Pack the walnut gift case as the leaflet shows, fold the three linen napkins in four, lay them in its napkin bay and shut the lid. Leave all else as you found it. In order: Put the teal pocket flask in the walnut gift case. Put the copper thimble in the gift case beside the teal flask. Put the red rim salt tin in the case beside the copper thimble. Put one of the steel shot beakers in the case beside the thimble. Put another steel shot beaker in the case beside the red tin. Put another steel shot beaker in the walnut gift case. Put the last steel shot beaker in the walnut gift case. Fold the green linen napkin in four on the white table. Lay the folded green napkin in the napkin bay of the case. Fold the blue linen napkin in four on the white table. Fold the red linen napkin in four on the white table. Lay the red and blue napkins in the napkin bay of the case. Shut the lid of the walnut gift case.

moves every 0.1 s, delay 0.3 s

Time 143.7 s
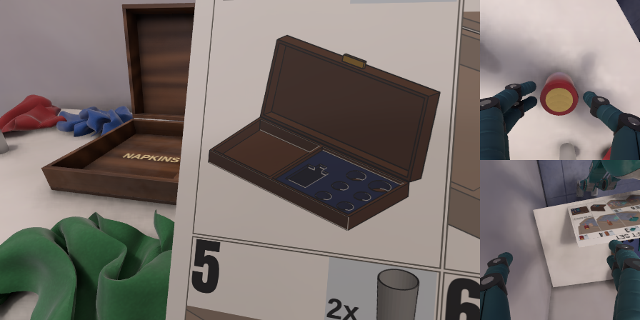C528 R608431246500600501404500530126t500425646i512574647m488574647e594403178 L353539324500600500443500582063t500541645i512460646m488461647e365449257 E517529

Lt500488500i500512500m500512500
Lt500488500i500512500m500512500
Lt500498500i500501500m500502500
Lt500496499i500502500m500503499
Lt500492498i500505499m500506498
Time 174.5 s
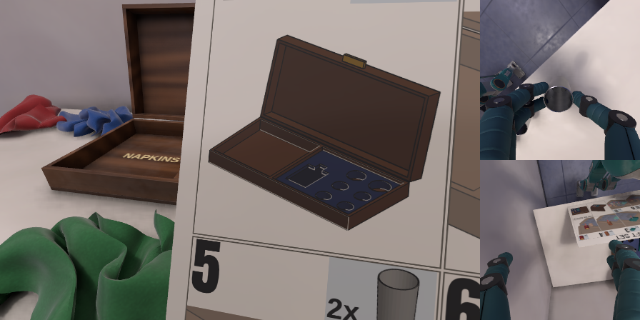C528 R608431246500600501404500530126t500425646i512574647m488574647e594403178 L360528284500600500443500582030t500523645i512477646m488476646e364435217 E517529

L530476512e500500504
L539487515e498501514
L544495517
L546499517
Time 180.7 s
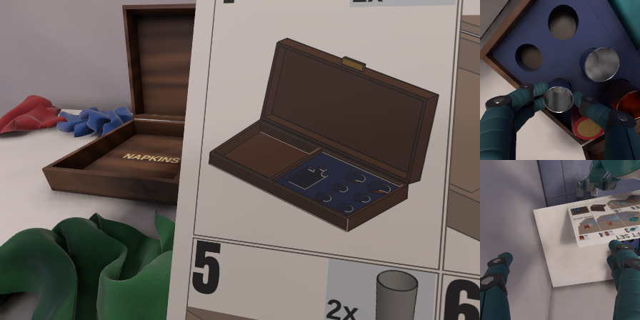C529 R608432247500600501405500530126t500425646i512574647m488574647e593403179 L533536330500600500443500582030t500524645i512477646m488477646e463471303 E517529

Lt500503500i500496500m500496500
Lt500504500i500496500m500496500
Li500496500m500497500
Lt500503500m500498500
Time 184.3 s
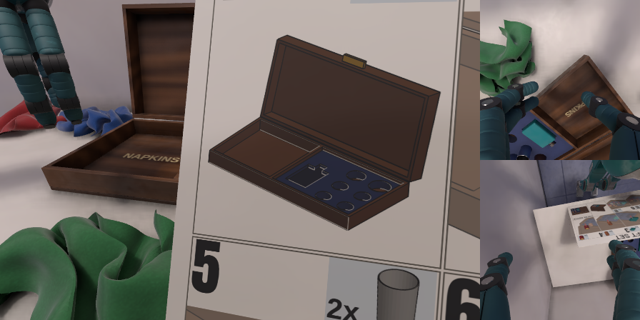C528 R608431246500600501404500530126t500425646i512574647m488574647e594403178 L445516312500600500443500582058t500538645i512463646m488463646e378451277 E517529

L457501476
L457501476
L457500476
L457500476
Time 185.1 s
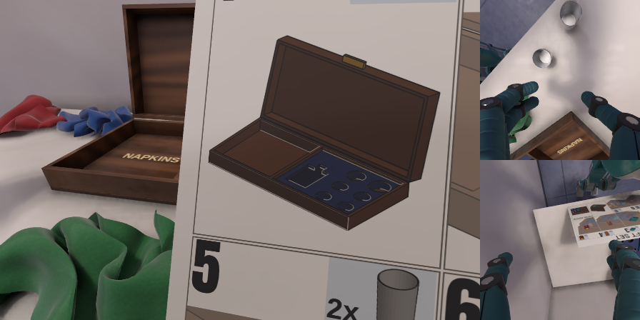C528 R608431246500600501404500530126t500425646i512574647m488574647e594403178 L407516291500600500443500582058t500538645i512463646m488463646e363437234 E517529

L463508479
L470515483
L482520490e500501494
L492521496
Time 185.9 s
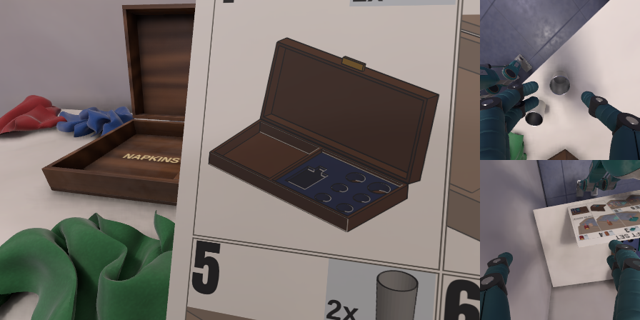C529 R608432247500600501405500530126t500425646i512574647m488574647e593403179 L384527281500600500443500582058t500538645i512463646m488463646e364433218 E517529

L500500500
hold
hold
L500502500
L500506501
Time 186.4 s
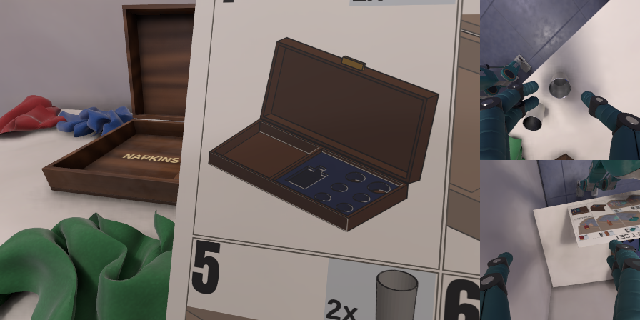C529 R608432247500600501405500530126t500425646i512574647m488574647e593403179 L384528281500600500443500582058t500538645i512463646m488463646e364433219 E517529

L501511501
L501515502
L500517501
L500516500
L500512500
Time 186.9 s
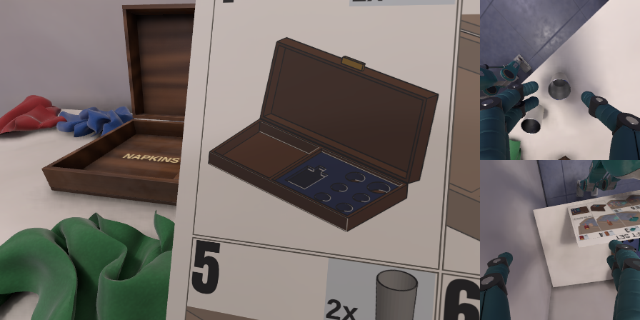C529 R608432247500600501405500530126t500425646i512574647m488574647e593403179 L385531281500600500443500582058t500538645i512463646m488463646e364433222 E517529

L500508500
hold
hold
L500500500
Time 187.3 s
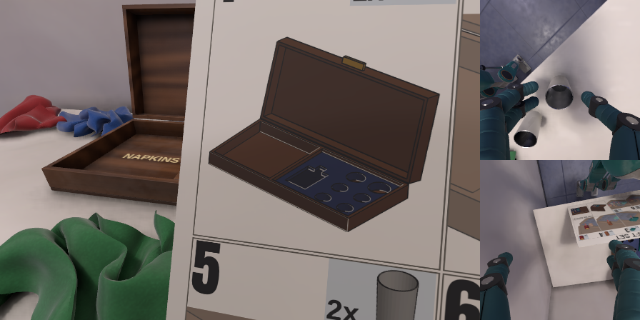C529 R608432247500600501405500530126t500425646i512574647m488574647e593403179 L385537281500600500443500582058t500538645i512463646m488463646e363434226 E517529

hold
Lt500496500i500504500m500504500
Lt500488500i500512500m500512500
Lt500488500m500512500
Lt500488500i500512500m500512500
Lt500498500i500502500m500502500
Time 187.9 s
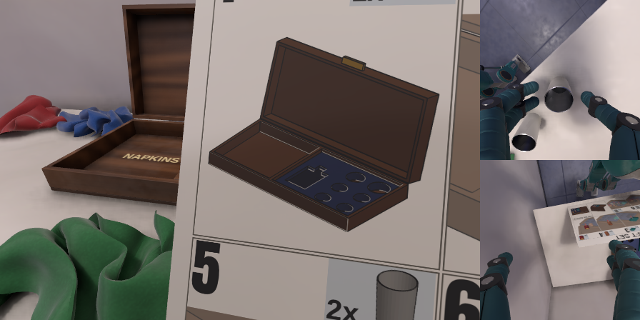C529 R608432247500600501405500530126t500425646i512574647m488574647e593403179 L385538281500600500443500582049t500534646i512467646m488467647e363434226 E517529

Lt500494498i500504499m500504499
Lt500491497i500505498m500506498
Li500506498m500507498
Lt500492498i500507499m500508498
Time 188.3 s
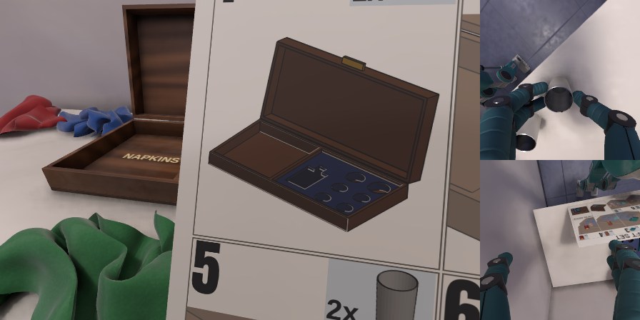C529 R608432247500600501405500530126t500425646i512574647m488574647e593403179 L385538281500600500443500582032t500525645i512476646m488475647e363434226 E517529

hold
Lt500492498
hold
Lt500493498i500504499m500506499
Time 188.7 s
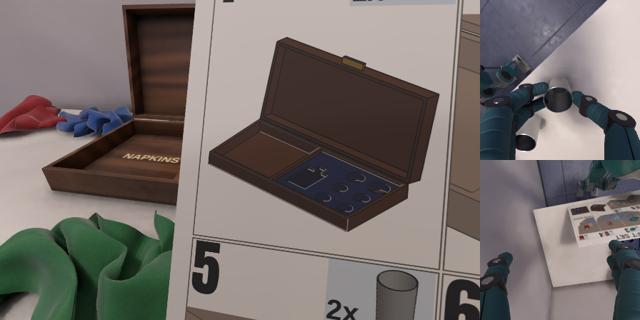C529 R608432247500600501405500530126t500425646i512574647m488574647e593403179 L385538281500600500443500582030t500523645i512477646m488476646e363434226 E517529

L500499500t500494498
L500496500
L500492500
L500485500
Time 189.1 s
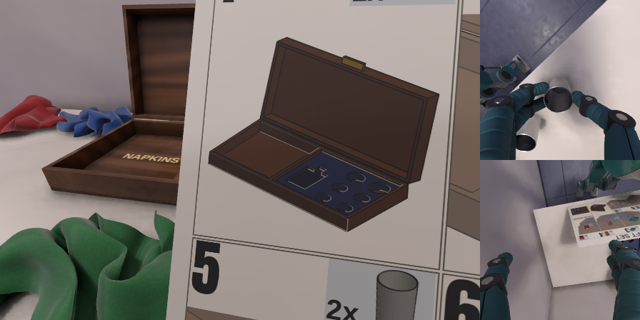C529 R608432247500600501405500530126t500425646i512574647m488574647e593403179 L385538281500600500443500582030t500523645i512477646m488476646e363434226 E517529

L500477500e502499484
L500469500e503499480
L502464501e503498481
L508462504e502499489
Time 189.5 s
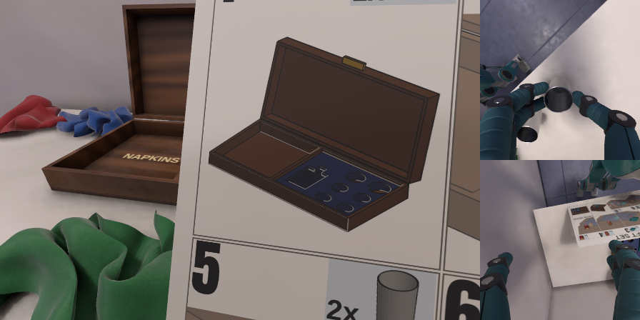C529 R608432247500600501405500530126t500425646i512574647m488574647e593403179 L385532281500600500443500582030t500524645i512477646m488476647e364433221 E517529

L516464509t500492498i500505498m500507498
L527476516t500491497i500506498m500508497
L536487522t500490497i500507498
L542495524m500508498
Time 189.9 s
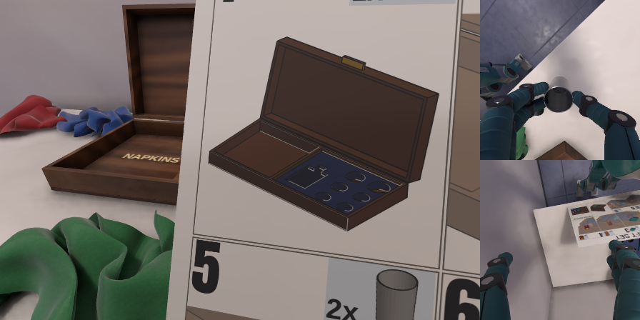C528 R608431246500600501404500530126t500425646i512574647m488574647e594403179 L389515281500600501443499582030t500524645i512477646m488476646e365432214 E517529

L543499524
L544500525
L544500525
L544500525t500492498i500505499m500507498
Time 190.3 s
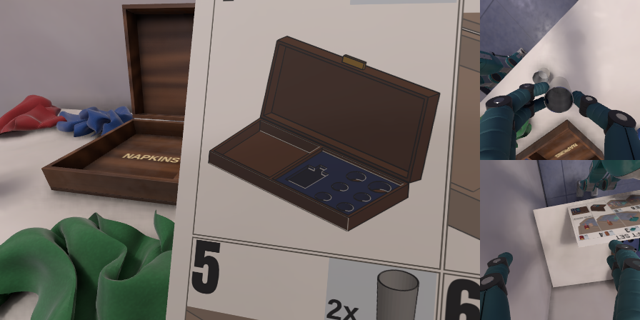C528 R608431246500600501404500530126t500425646i512574647m488574647e594403178 L406512291500600500443500582029t500523645i512478646m488477646e364436232 E517529

L544500525t500494498i500504499m500506498
L544500524m500506499
L544500525
L544500525e527516549
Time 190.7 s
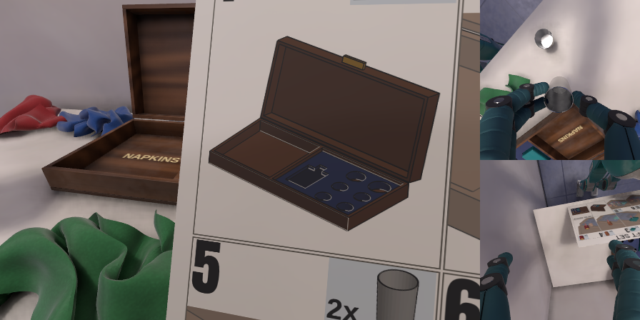C528 R608431246500600501404500530126t500425646i512574647m488574647e594403178 L425512302500600500443500582030t500524645i512477646m488476646e367444256 E517529

L544500524e531512545
L545500522e535511542
L547500520e536511538
L547501515e538509534
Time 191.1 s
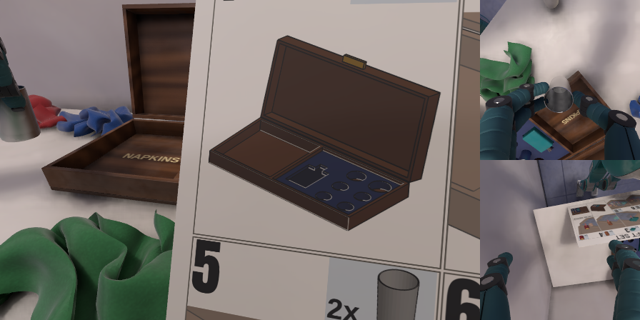C528 R608431246500600501404500530126t500425646i512574647m488574647e594403179 L444512312500600500443500582030t500524645i512477646m488476647e378451277 E517529

L549501511
L550500507
L550499503
L550500498
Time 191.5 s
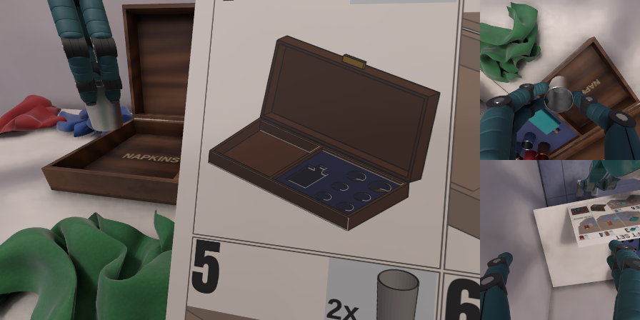C528 R608431246500600501404500530126t500425646i512574647m488574647e594403179 L465512319500600499443500582030t500524645i512477646m488476647e395455293 E517529

L550500496
L550500495
L550500494
L549500494
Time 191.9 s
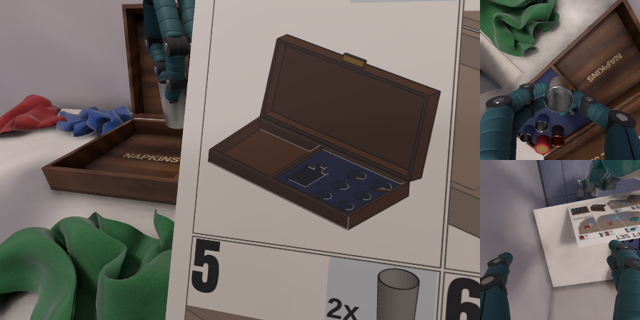C528 R608431246500600501404500530126t500425646i512574647m488574647e594403178 L487512319500600499443500582030t500524645i512477646m488476647e414457302 E517529

L546502494
L536510495
L524518497
L512522499
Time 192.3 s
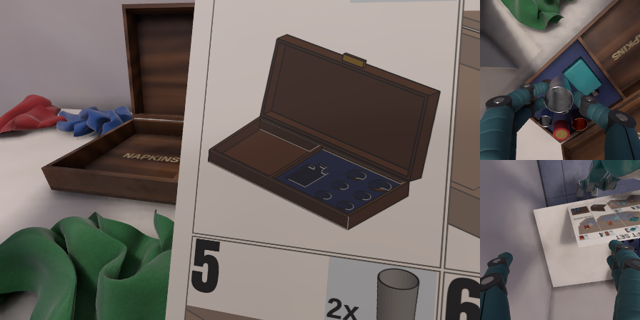C528 R608431246500600501404500530126t500425646i512574647m488574647e594403178 L508512316500600499443500582030t500524645i512477646m488476647e434458306 E517529

L504522500
L500517500
L500510500
hold
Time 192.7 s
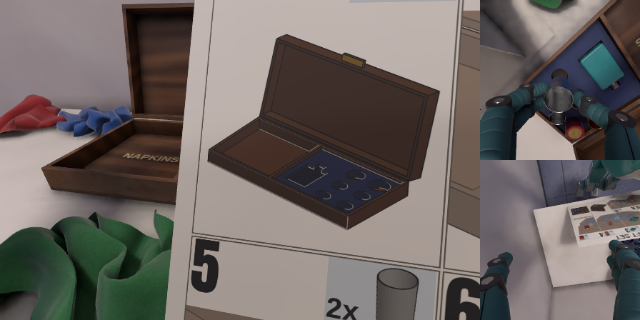C529 R608432247500600501404500529126t500425646i512574647m488574647e594404180 L514522316500600499442500582030t500524645i512477646m488476647e439464306 E517529

hold
L500500500
hold
hold
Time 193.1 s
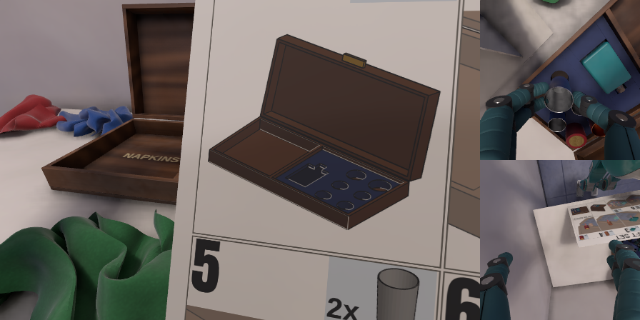C528 R608431246500600501404500530126t500425646i512574647m488574647e594403178 L515523315500600500443500582030t500524645i512477646m488476647e440464306 E517529

L500503500
L500506500
L500511500
L500513500
L499513500
L499511500
L500510500
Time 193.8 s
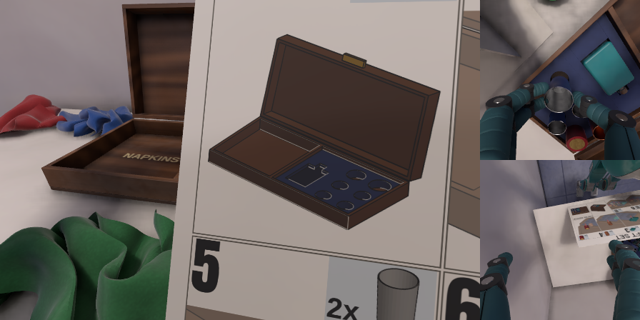C528 R608431246500600501404500530126t500425646i512574647m488574647e594403179 L515527316500600500443500582030t500524645i512477646m488476647e440467306 E517529

L501509500
L500509500
L500510500
L500509500
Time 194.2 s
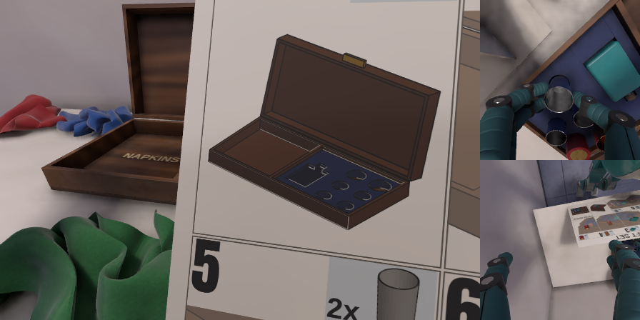C528 R608431246500600501404500530126t500425646i512574647m488574647e594403178 L514532316500600500443500582030t500524645i512477646m488476647e440469306 E517529

L500506500
L500503500
Lt500493499i500505499m500507498
Lt500492499i500506499m500508498
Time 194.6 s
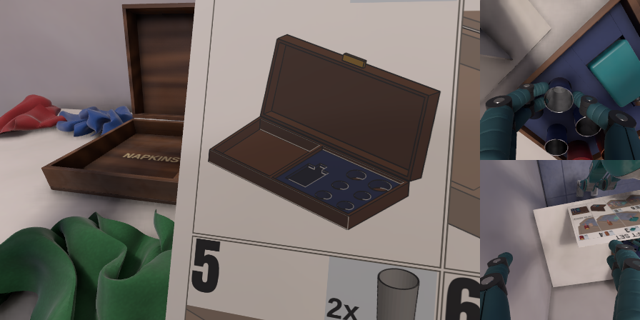C528 R608431246500600501404500530126t500425646i512574647m488574647e594403178 L514535316500600500443500582030t500524645i512477646m488476647e440471306 E517529

Lt500491498
Lt500492498i500505499m500506498
Lt500497499i500501499m500502499
Lt500501500i500499500m500499500
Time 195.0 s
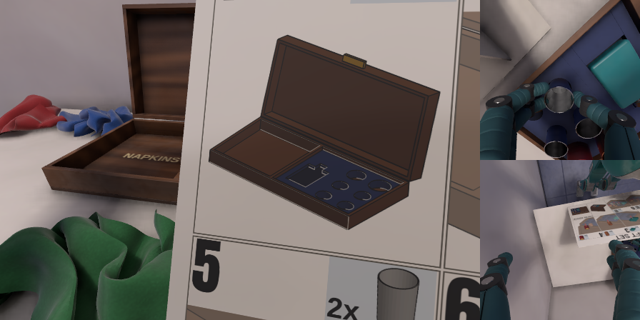C528 R608431246500600501404500530126t500425646i512574647m488574647e594403179 L515536316500600500443500582029t500524646i512478646m488477646e440471306 E517529

Lt500502500i500498500m500498500
Lt500503500i500497500m500497500
Lt500504500i500495500m500495500
Lt500505499i500495500
Lt500503500
Lm500498500
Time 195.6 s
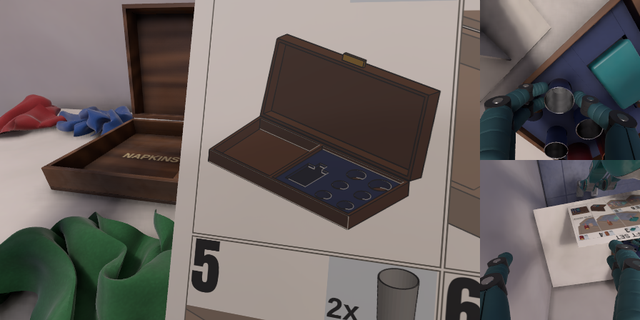C528 R608431246500600501404500530126t500425646i512574647m488574647e594403179 L515536316500600500443500582035t500527646i512475646m488474646e440471306 E517529

hold
hold
Li500499501
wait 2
L500497500t500507500i500493500m500493500
L500492500
L500485500t500506500
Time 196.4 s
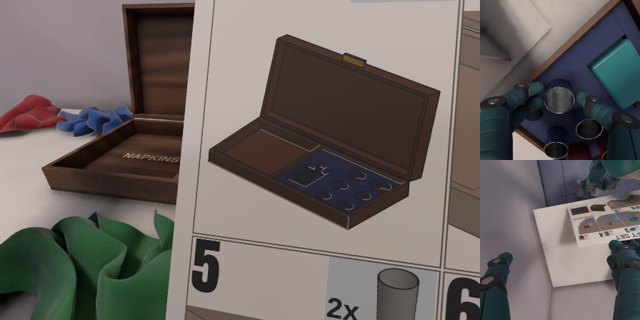C528 R608431246500600501404500530126t500425646i512574647m488574647e594403178 L515536316500600500443500582044t500531646i512470647m488470646e440471306 E517529

L500479500
L500474500
L499472500e499481500
L493472501
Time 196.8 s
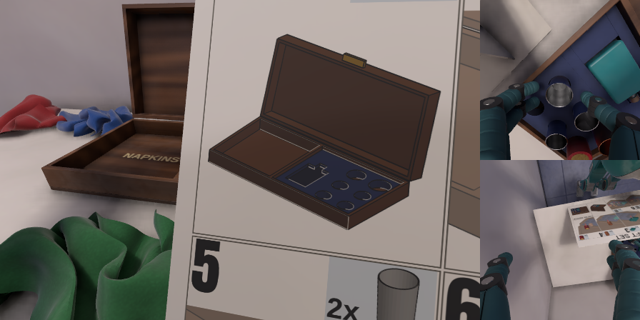C528 R608431246500600501404500530126t500425646i512574647m488574647e594403178 L514530315500600500443500582057t500537646i512464647m488464646e440468306 E517529

L485473502
L471481503
L459490505
L452497505
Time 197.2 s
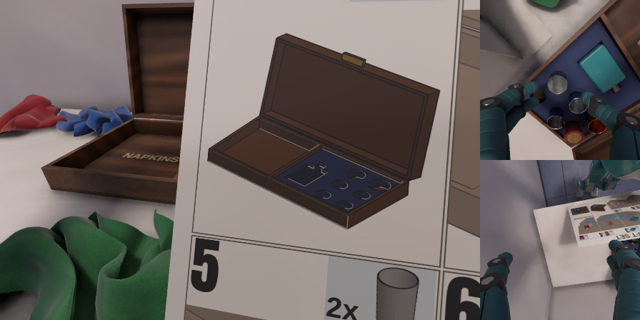C529 R608432247500600501404500529126t500425646i512574647m488574647e594404180 L510519317500600500442500582057t500538646i512463647m488463646e436461306 E517529

L451499505
L451501505
L451500504
L451500501
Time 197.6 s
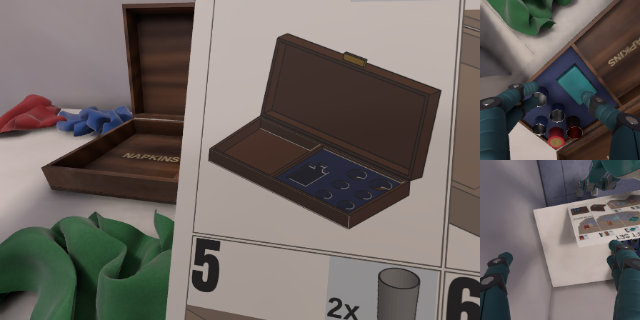C528 R608431246500600501404500530126t500425646i512574647m488574647e594403179 L492515318501600500443500582057t500538646i512463647m488463646e418459303 E517529

L451500498
L452501493
L453501487
L454501481
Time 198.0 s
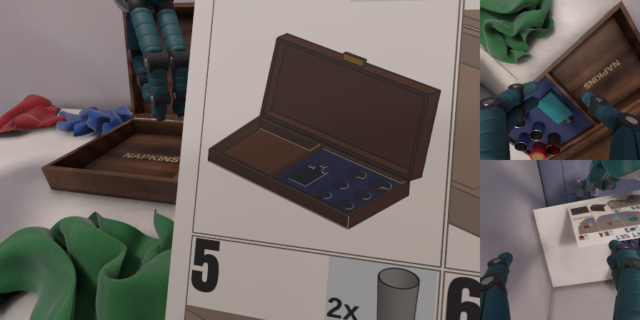C528 R608431246500600501404500530126t500425646i512574647m488574647e594403178 L471515319501600500443500582057t500538646i512463647m488463646e399457296 E517529

L456500477
L458500474
L460501472
L460501471
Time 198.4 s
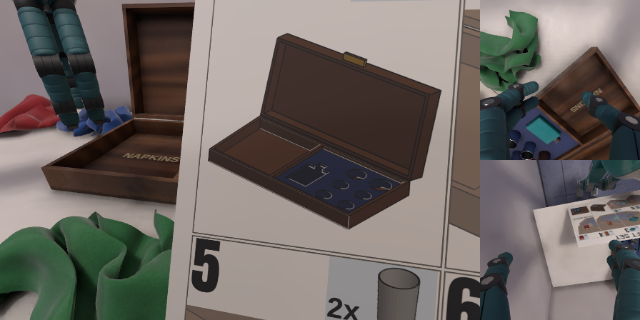C528 R608431246500600501404500530126t500425646i512574647m488574647e594403178 L451516311500600500443500582057t500538646i512463647m488463646e381454282 E517529

L460501471
L460500471
L460500471
L460501470
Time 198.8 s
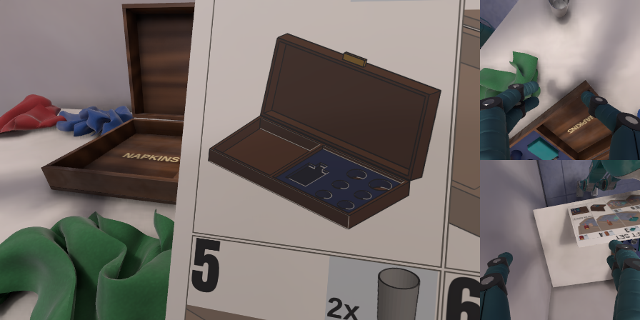C528 R608431246500600501404500530126t500425646i512574647m488574647e594403179 L433516299500600500443500582057t500538646i512463647m488463646e369446262 E517529

L461502471e494481443
L466508474
L473514480
L483520488
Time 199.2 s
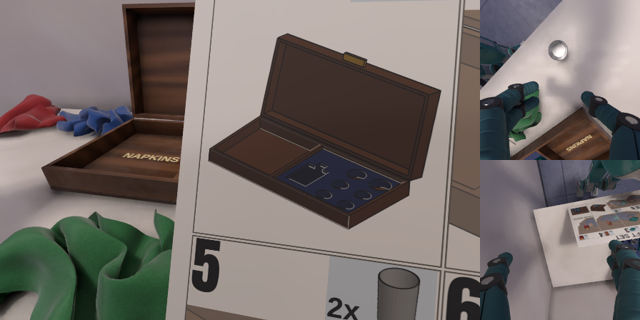C528 R608431246500600501405500530126t500425646i512574647m488574647e594403179 L416517286500600500443500582057t500538646i512463647m488463646e364436237 E517529

L493522495
L498518499
L499511500
L500504500
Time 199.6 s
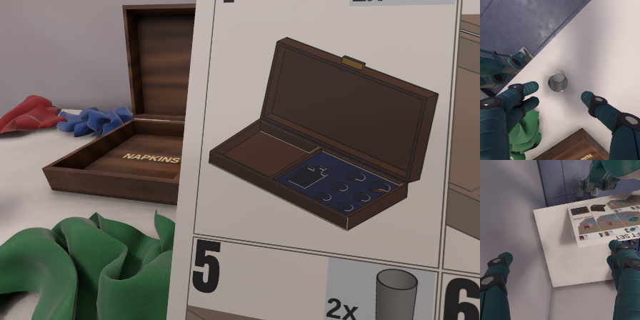C529 R608432247500600501405500530126t500425646i512574647m488574647e593403179 L407525282500600500443500582057t500538646i512463647m488463646e363434231 E517529

hold
hold
hold
L501503500
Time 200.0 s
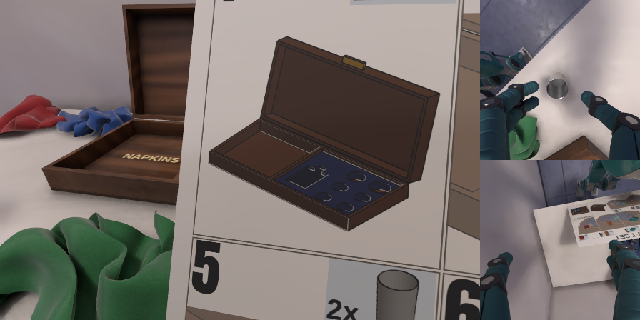C528 R608431246500600501404500530126t500425646i512574647m488574647e594403178 L408528280500600500443500582057t500538646i512463647m488463646e364434230 E517529

L501506500
L502511500
L503515500
L502517500
L501517500
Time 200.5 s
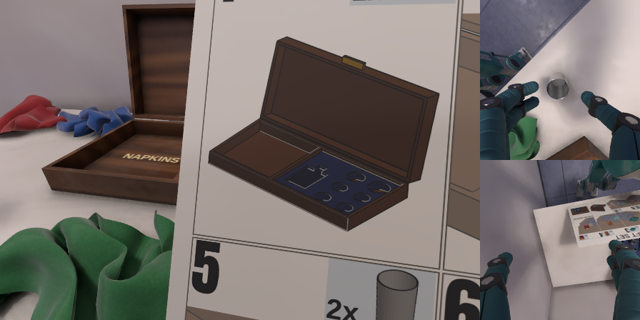C528 R608431246500600501404500530126t500425646i512574647m488574647e594403178 L408529280500600500443500582057t500538646i512463647m488463646e364435233 E517529

L500513500
L500508500
hold
hold
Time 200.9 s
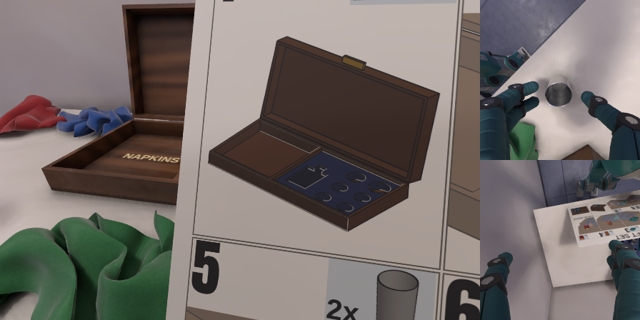C528 R608431246500600501404500530126t500425646i512574647m488574647e594403178 L409537280500600500443500582057t500538646i512463647m488463646e364437238 E517529

hold
Lt500491500i500508500m500508500
Lt500488500i500512500m500512500
Lt500488500i500512500m500512500
Lt500499500i500504500m500503501
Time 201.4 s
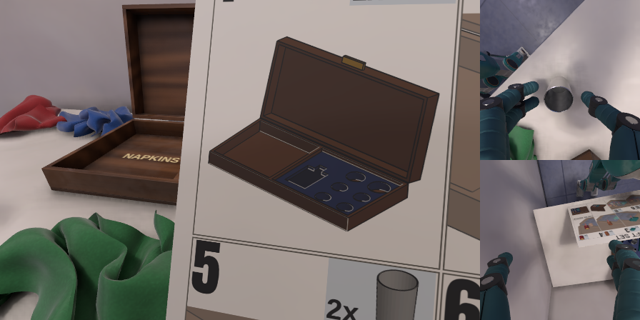C528 R608431246500600501404500530126t500425646i512574647m488574647e594403178 L409538280500600500443500582057t500538646i512463647m488464646e364437238 E517529

Lt500495499i500503499m500503500
Lt500496500i500504500m500503500
Lt500497499i500502499m500502499
Lt500495498i500505499m500505499
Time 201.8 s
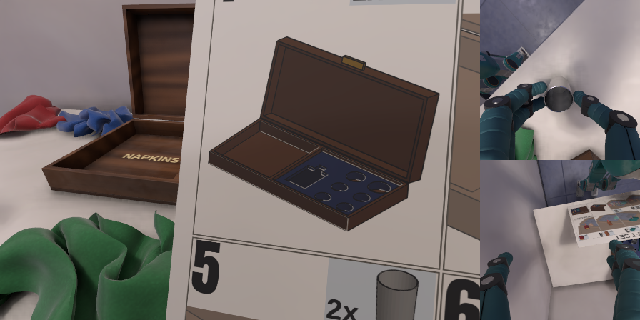C528 R608431246500600501404500530126t500425646i512574647m488574647e594403178 L409538280500600500443500582034t500526645i512475646m488475647e364437238 E517529

Lt500491497i500507498m500508498
Lt500490497i500507498
Lt500490497i500508498m500508498
hold
hold
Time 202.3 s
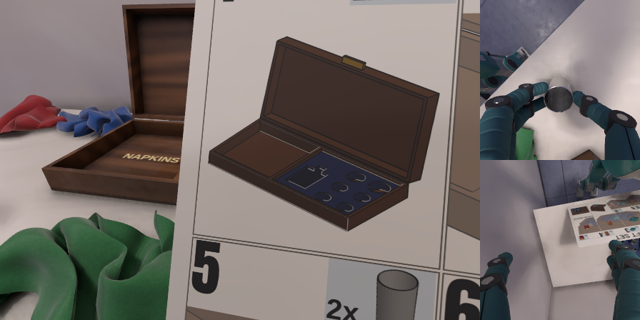C528 R608431246500600501404500530126t500425646i512574647m488574647e594403178 L409538280500600500443500582030t500524645i512477646m488476646e364437238 E517529

L500497500
L500493500
L500486501
L501479503
L503472509
L505468516e499503498
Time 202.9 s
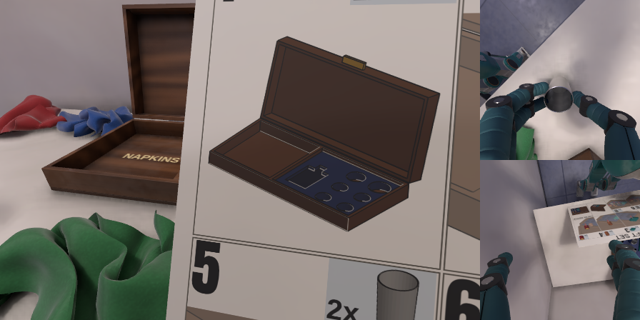C528 R608431246500600501404500530126t500425646i512574647m488574647e594403178 L409536280500600500443500582030t500524645i512477646m488476646e364436236 E517529

L509466521e498507507
L512467525
L519472527
L527480528
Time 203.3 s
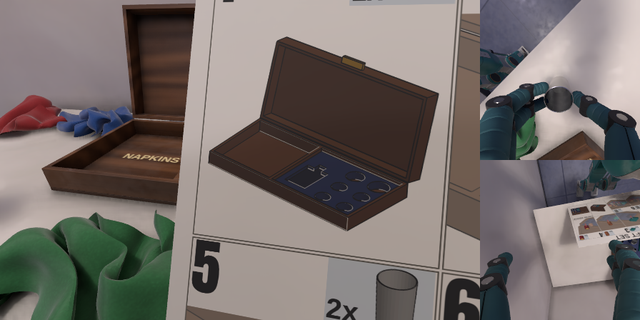C528 R608431246500600501404500530126t500425646i512574647m488574647e594403179 L410523285500600500443500582030t500524645i512477646m488477646e363437235 E517529

L534488529
L538495529
L539499529
L540499528
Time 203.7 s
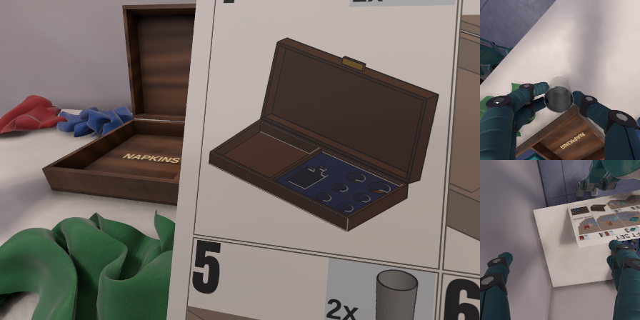C529 R608432247500600501405500530126t500425646i512574647m488574647e593403179 L419512299500600500443500582030t500524645i512477646m488477646e365442253 E517529

L540499528
L540499527e530512543
L541499525
L543500522
